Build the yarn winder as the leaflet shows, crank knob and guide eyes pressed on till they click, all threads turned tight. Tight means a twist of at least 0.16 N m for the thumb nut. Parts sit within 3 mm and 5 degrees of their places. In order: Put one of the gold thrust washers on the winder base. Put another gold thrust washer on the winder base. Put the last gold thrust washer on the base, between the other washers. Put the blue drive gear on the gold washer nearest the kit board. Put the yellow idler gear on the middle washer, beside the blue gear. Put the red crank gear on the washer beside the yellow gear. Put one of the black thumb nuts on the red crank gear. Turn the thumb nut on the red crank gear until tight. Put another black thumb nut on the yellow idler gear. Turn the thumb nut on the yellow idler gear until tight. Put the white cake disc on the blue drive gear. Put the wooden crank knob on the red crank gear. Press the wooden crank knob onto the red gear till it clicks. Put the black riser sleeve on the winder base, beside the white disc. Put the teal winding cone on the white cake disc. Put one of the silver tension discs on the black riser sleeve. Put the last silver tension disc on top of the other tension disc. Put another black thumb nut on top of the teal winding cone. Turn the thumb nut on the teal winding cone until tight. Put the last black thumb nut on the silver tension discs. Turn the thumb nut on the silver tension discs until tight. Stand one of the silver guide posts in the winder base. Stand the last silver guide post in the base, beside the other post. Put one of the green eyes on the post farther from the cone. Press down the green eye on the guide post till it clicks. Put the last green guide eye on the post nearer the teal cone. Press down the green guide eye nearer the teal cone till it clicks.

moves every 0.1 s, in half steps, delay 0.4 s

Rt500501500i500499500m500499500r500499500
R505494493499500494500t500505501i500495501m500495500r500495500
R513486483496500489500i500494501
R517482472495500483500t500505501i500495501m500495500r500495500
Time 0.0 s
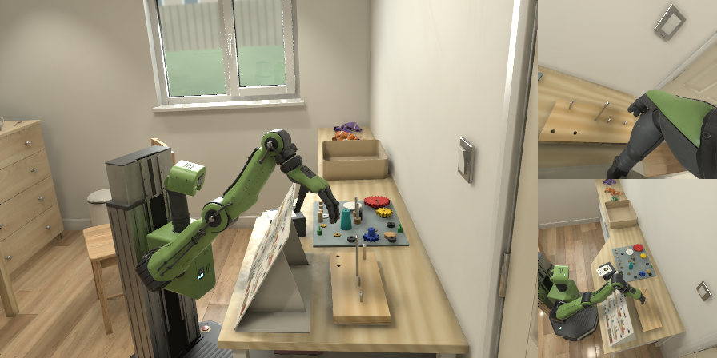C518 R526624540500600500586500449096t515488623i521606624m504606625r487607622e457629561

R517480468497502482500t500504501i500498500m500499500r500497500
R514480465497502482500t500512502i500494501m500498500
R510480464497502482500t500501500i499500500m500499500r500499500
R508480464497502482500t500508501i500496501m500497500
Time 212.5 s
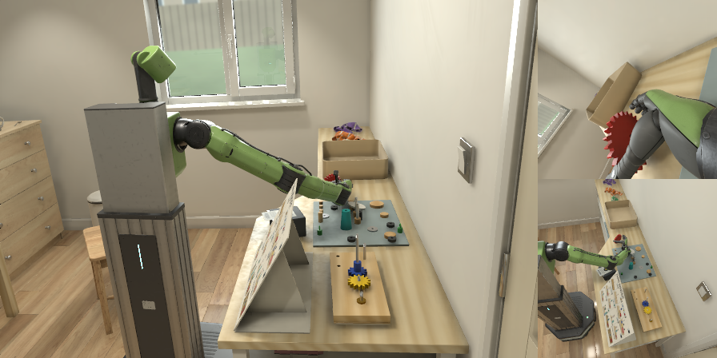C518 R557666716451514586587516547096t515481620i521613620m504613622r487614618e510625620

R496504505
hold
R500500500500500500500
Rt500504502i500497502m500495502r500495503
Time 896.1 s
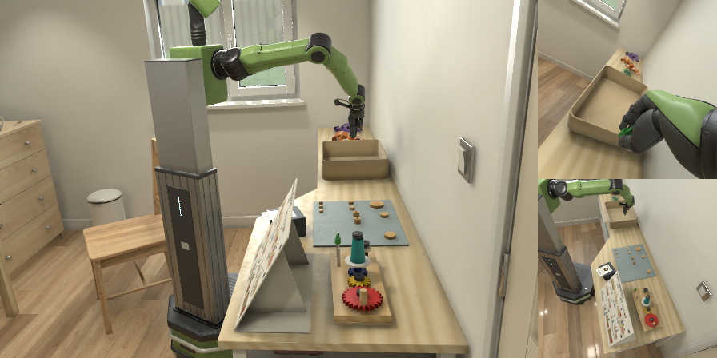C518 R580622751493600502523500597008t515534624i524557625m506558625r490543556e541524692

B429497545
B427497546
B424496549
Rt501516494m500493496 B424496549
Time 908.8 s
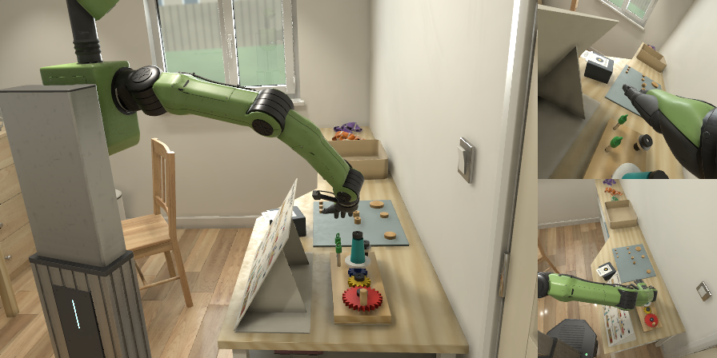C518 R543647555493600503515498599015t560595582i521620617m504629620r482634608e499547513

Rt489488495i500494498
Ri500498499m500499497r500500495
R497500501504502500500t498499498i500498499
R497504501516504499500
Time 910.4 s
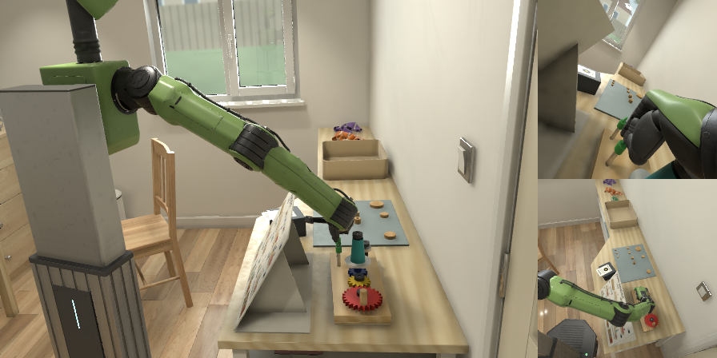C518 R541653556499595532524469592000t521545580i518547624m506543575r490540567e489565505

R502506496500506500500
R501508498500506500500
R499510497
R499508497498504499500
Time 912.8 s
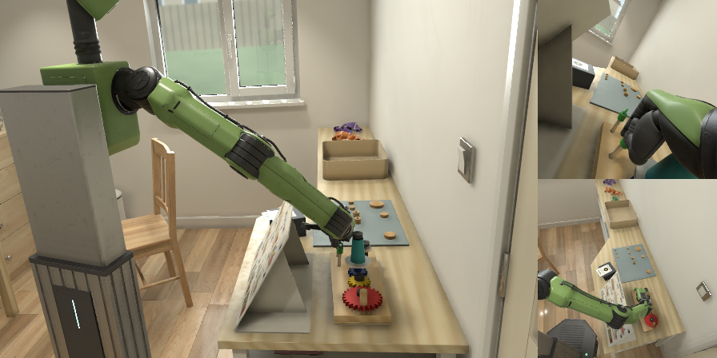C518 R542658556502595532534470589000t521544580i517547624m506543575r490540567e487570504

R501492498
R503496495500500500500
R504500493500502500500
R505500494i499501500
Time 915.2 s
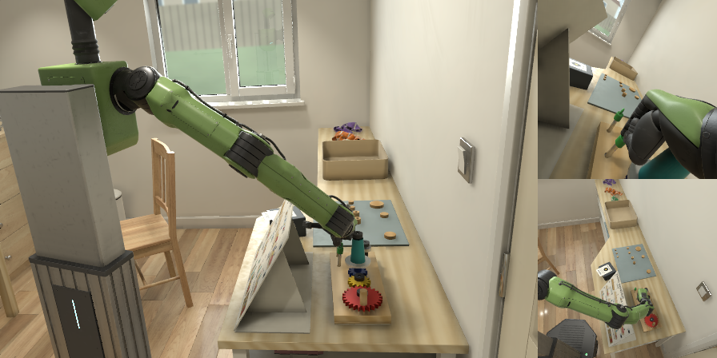C518 R544656555503595532534469589000t521545580i517547624m506543575r490540567e487570505

hold
R501516494
R501514494
hold
R501512494498500499500i499502500
R501510494498498499500
R501508494
R501506494i499503501
R500504496499498502500
R497504496i499503501
R497504501500498500500
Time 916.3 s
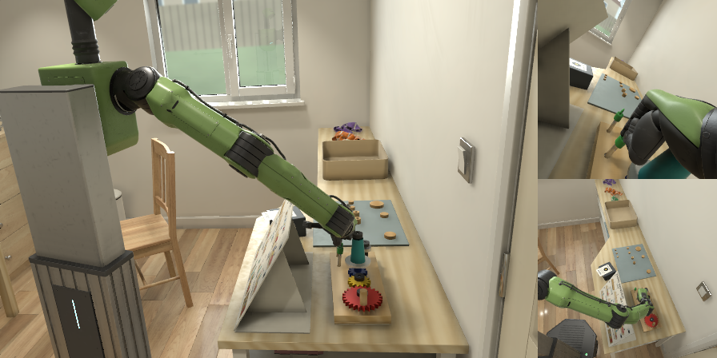C518 R544656555502595532533469589000t521544580i517547624m506543575r490540567e487570505

R496504504
R495504506498498499500
hold
R496504503i500500499
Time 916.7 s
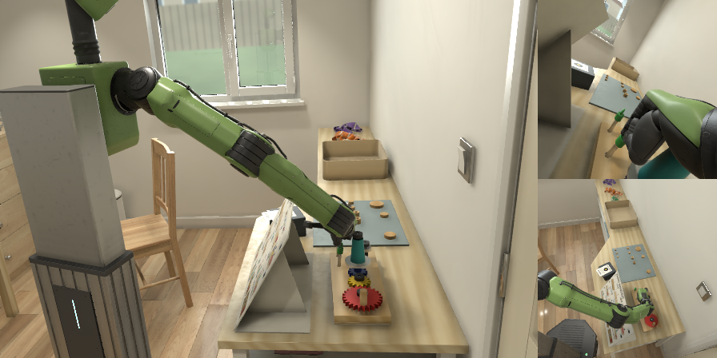C518 R543656554501595532532469590000t521545580i517549625m506543575r490540567e488569504

R496502503500498500500i500499499
R496498503500496500500
R496496504500494500500i499504501
R495494506i500499500
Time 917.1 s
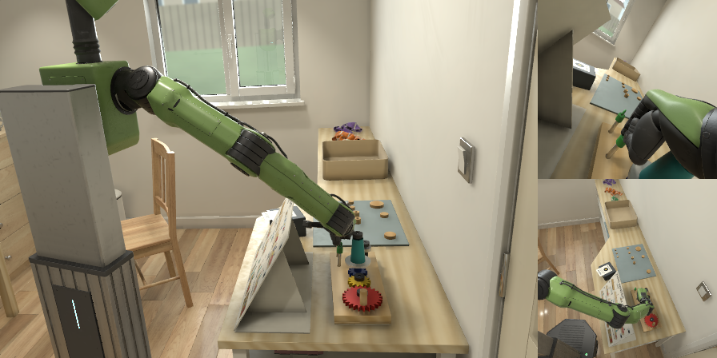C518 R543656555502595531531470590000t521545580i517550625m506543575r490540567e487568504

R495492506502494501500i500498500
R496490504500494500500i500499500
R499490502500494500500i500498500
R500490500
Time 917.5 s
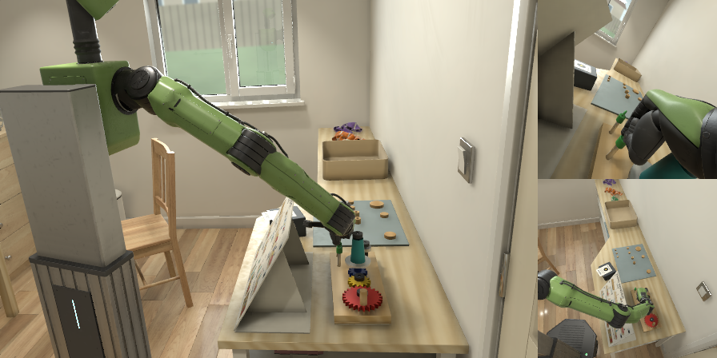C518 R543655555501595531529470591000t521545580i517550625m506543575r490540567e488568504

R500490500500496500500
R500490500500494500500
R500488500500494500500
R500488500500494500500
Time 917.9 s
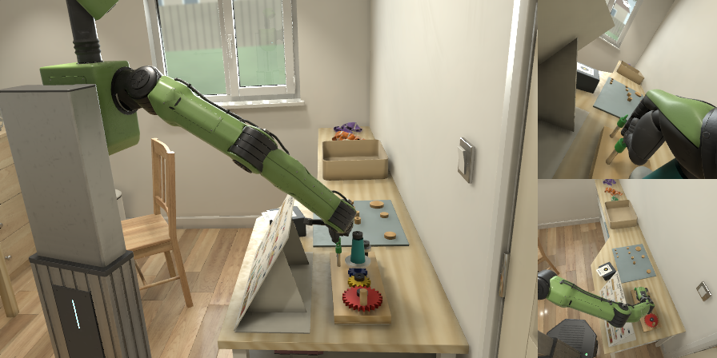C518 R542653556500595532525470592000t521545580i517549625m506543575r490540567e489566505

R501486498500492500500
R504482497500492500500
R504476497500490500500
R502474496500488500500
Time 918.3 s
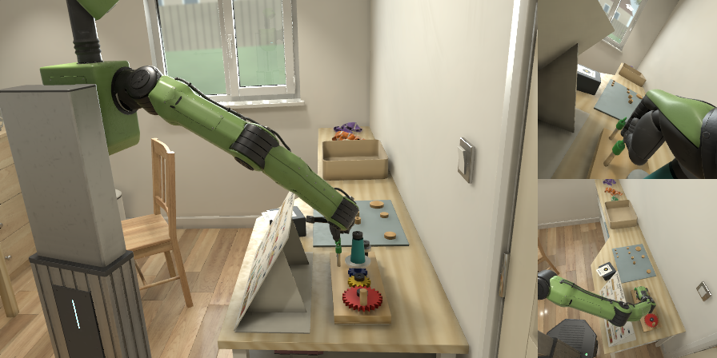C518 R542652556499595531522470593000t521545580i517548625m506543575r490540567e490565505

R502482496
R501492498500496500500
hold
hold
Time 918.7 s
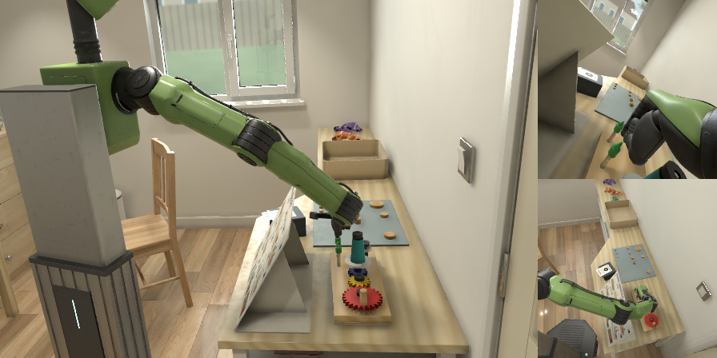C518 R543647556496595531515470594000t521545580i517548625m506543575r490540567e492561506

R499474502500486500500
R499448502500472500500
R504426502500464500500
R502422501499462502500
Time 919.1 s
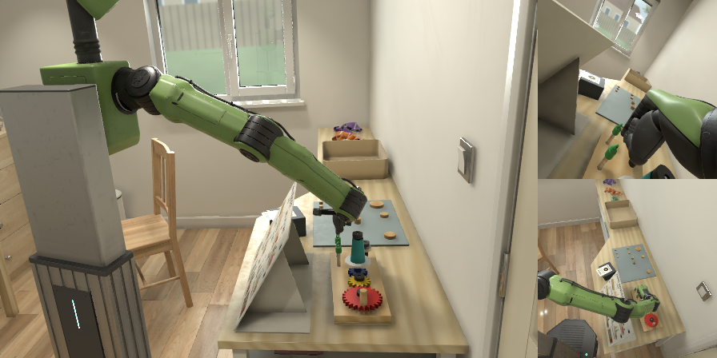C518 R543646555496595531513470594000t521545580i517548625m506543575r490540567e492561506

R501418503500460500500
R497424501500462500500
R498436499500470500500
R498450499499478502500
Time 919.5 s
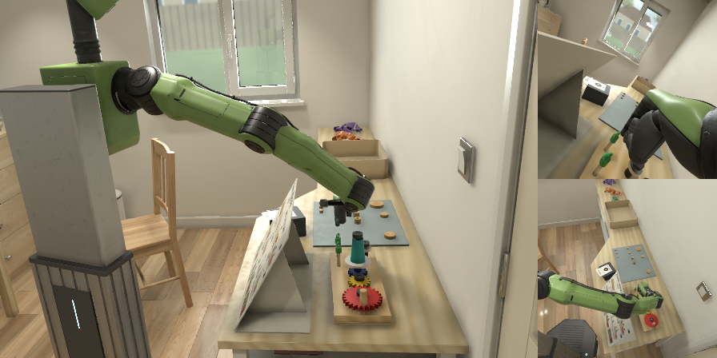C518 R543635555490595530495470595000t521545580i517548625m506543575r490540567e497553511

R499472502499488502500
hold
hold
R498500499
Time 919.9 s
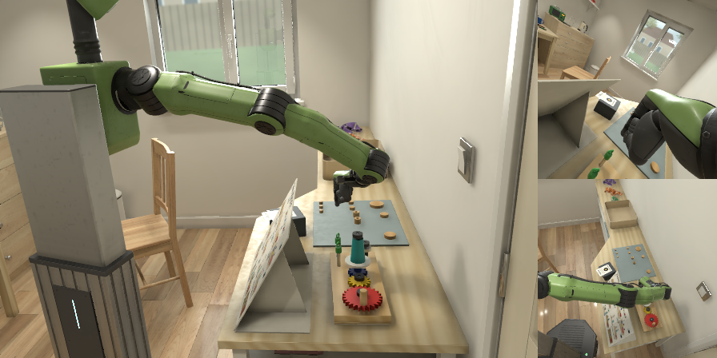C518 R543622555484595527474470592000t521545580i517548625m506543575r490540567e501547516

hold
Rt500500508i499509503m500500504
Rt498492529i499525505m499504521r500498512
Rt496468542i500544502m498527542r499511538
Rt495446533i503541499m498552544r497547553
Rt496453515i503528497m499551527r498564540
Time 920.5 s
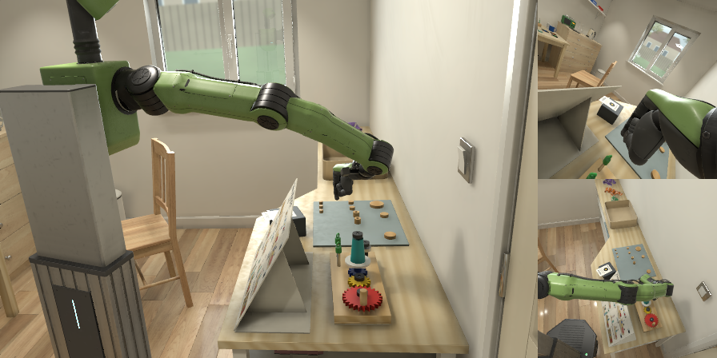C518 R543618555482595525469470590000t521545580i517548625m506543575r490540567e502545517

Rt498475501m500533508r499547517
Rt499490498i503510497m500516500r500521501
Ri502507498m500509500r500511498
hold
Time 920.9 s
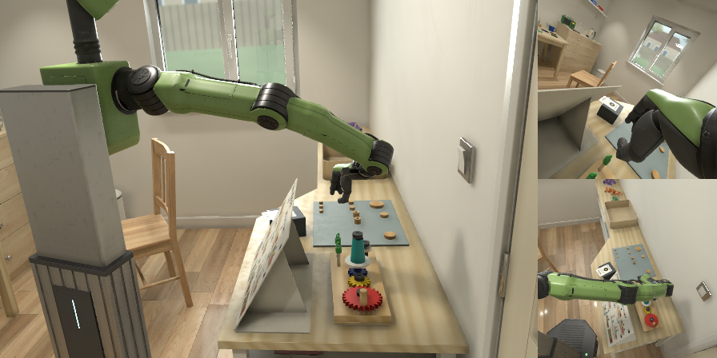C518 R543618555482595525469470590046t517516623i517587628m504567618r489551607e502545517

hold
hold
hold
hold
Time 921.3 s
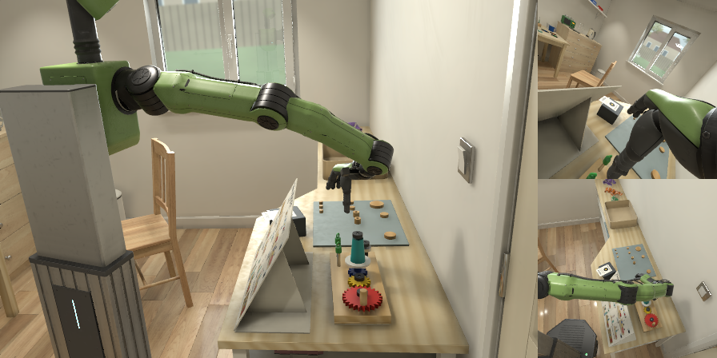C518 R543618555482595525469470590096t515489623i521603625m504604626r488601623e502545517

hold
hold
hold
hold
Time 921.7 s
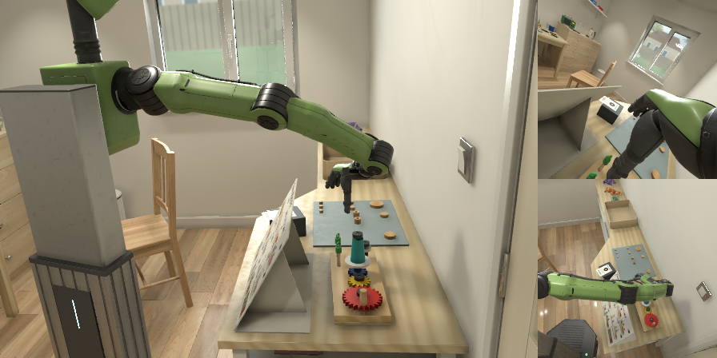C518 R543618555482595525469470590096t515488623i521606624m504606626r488606622e502545517

hold
hold
hold
hold
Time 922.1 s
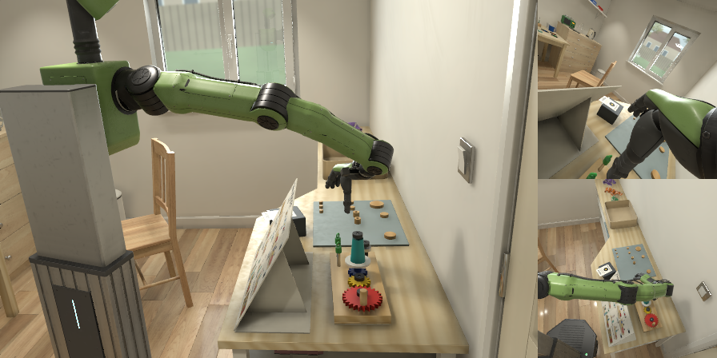C518 R543618555482595525469470590096t515488623i521606624m504606626r488606622e502545517

done
